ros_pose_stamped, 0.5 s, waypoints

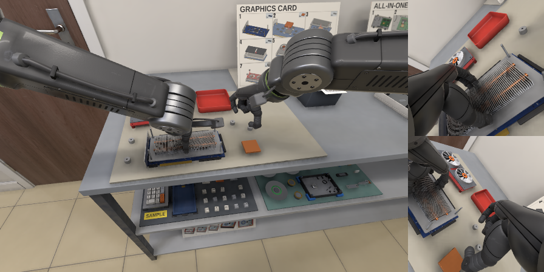R 463 -156 99, 0 0 -100, 94 35 0, 31, tips 13 9 91, 13 69 92, 5 37 62, -8 34 56, -18 33 50. L 471 -7 36, 0 0 -100, -100 -1 0, 53, tips 13 -6 105, 20 -72 105, 5 -72 105, -8 -34 52, -17 -34 47. Base. Camera 134 -12 386, 70 -10 -71, -14 -99 0
right_pose: {position: {x: 0.4632, y: -0.1559, z: 0.0985}, orientation: {x: -0.570, y: -0.822, z: 0.000, w: 0.002}}
right_gripper: {position: 0.0312}
right_thumb: {thumb_x: 0.0128, thumb_y: 0.0092, thumb_z: 0.0908}
right_index: {index_x: 0.0132, index_y: 0.0694, index_z: 0.0915}
right_middle: {middle_x: 0.0052, middle_y: 0.0367, middle_z: 0.0621}
right_ring: {ring_x: -0.0083, ring_y: 0.0337, ring_z: 0.0557}
right_little: {little_x: -0.0183, little_y: 0.0327, little_z: 0.0501}
left_pose: {position: {x: 0.4706, y: -0.0069, z: 0.0364}, orientation: {x: 0.712, y: -0.702, z: 0.000, w: 0.001}}
left_gripper: {position: 0.0533}
left_thumb: {thumb_x: 0.0128, thumb_y: -0.0063, thumb_z: 0.1047}
left_index: {index_x: 0.0198, index_y: -0.0721, index_z: 0.1055}
left_middle: {middle_x: 0.0051, middle_y: -0.0722, middle_z: 0.1053}
left_ring: {ring_x: -0.0082, ring_y: -0.0337, ring_z: 0.0517}
left_little: {little_x: -0.0175, little_y: -0.0338, little_z: 0.0467}
base: {forward: 0.0000, left: 0.0000, turn_left: 0.000}

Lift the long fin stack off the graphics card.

right_pose: {position: {x: 0.4632, y: -0.1560, z: 0.0986}, orientation: {x: -0.570, y: -0.822, z: 0.000, w: 0.001}}
right_gripper: {position: 0.0311}
right_thumb: {thumb_x: 0.0130, thumb_y: 0.0093, thumb_z: 0.0910}
right_middle: {middle_x: 0.0047, middle_y: 0.0366, middle_z: 0.0619}
right_ring: {ring_x: -0.0085, ring_y: 0.0337, ring_z: 0.0561}
right_little: {little_x: -0.0180, little_y: 0.0321, little_z: 0.0498}
left_pose: {position: {x: 0.4706, y: -0.0071, z: 0.0683}, orientation: {x: 0.712, y: -0.702, z: 0.000, w: 0.002}}
left_gripper: {position: 0.0384}
left_thumb: {thumb_x: 0.0137, thumb_y: -0.0210, thumb_z: 0.1037}
left_index: {index_x: 0.0191, index_y: -0.0635, index_z: 0.1053}
left_middle: {middle_x: 0.0050, middle_y: -0.0634, middle_z: 0.1042}
left_ring: {ring_x: -0.0081, ring_y: -0.0336, ring_z: 0.0486}
left_little: {little_x: -0.0177, little_y: -0.0338, little_z: 0.0436}
base: {forward: 0.0002, left: 0.0000, turn_left: 0.000}
